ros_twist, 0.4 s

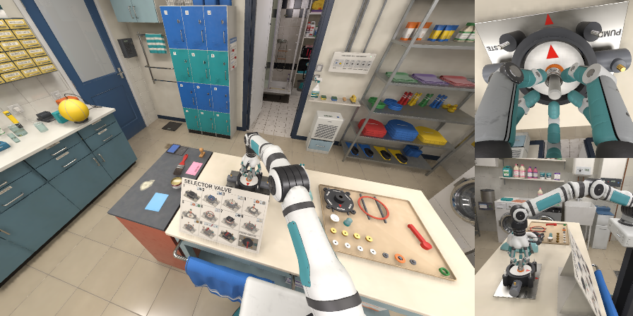R 718 318 121, 0 0 -100, 86 50 0, 43, tips 0 -29 146, 28 -9 147, 17 24 146, -17 24 146, -28 -9 146. Base. Head 15 41. Camera 25 211 860, 72 19 -66, 26 -97 0

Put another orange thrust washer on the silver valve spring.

twist: {linear: {x: -0.036, y: -0.107, z: 0.096}, angular: {x: 0.00, y: 0.00, z: 0.00}}
gripper: {position: 0.043}
thumb: {thumb_x: 0.000, thumb_y: 0.000, thumb_z: 0.000}
index: {index_x: 0.000, index_y: 0.000, index_z: 0.000}
middle: {middle_x: 0.000, middle_y: 0.000, middle_z: 0.000}
ring: {ring_x: 0.000, ring_y: 0.000, ring_z: 0.000}
little: {little_x: 0.000, little_y: 0.000, little_z: 0.000}
cmd_vel: {linear: {x: 0.000, y: 0.000}, angular: {z: 0.000}}
head: {pan: 0.00, tilt: 0.00}
